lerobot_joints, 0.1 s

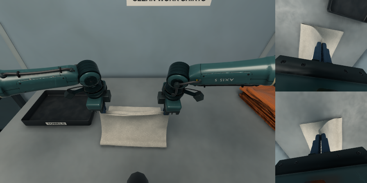R joints 98 32 -110 103 -99 69 -17, 487 -117 964, 21 0 -98, -98 0 -21, 5. L joints 87 38 -96 102 75 -78 -23, 495 143 965, 21 0 -98, 98 0 21, 3. Torso joints 446. Base. Head 0 40. Camera 114 0 1383, 77 0 -64, 0 -100 0
{"right_j1.pos": 98.1, "right_j2.pos": 32.4, "right_j3.pos": -109.8, "right_j4.pos": 102.9, "right_j5.pos": -98.9, "right_j6.pos": 69.1, "right_j7.pos": -17.1, "right_grip.pos": 4, "left_j1.pos": 87.5, "left_j2.pos": 38.0, "left_j3.pos": -96.1, "left_j4.pos": 102.5, "left_j5.pos": 75.2, "left_j6.pos": -77.9, "left_j7.pos": -23.4, "left_grip.pos": 3, "t1.pos": 445.5, "forward.pos": 0.0, "left.pos": 0.0, "turn_left.pos": 0.0, "pan.pos": 0.0, "tilt.pos": 40.1}

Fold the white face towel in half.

{"right_j1.pos": 95.7, "right_j2.pos": 30.5, "right_j3.pos": -110.1, "right_j4.pos": 97.6, "right_j5.pos": -99.9, "right_j6.pos": 67.3, "right_j7.pos": -19.2, "right_grip.pos": 5, "left_j1.pos": 85.6, "left_j2.pos": 36.2, "left_j3.pos": -96.5, "left_j4.pos": 97.3, "left_j5.pos": 73.5, "left_j6.pos": -75.4, "left_j7.pos": -26.0, "left_grip.pos": 5, "t1.pos": 445.5, "forward.pos": -0.1, "left.pos": 0.0, "turn_left.pos": 0.0, "pan.pos": 0.0, "tilt.pos": 40.1}
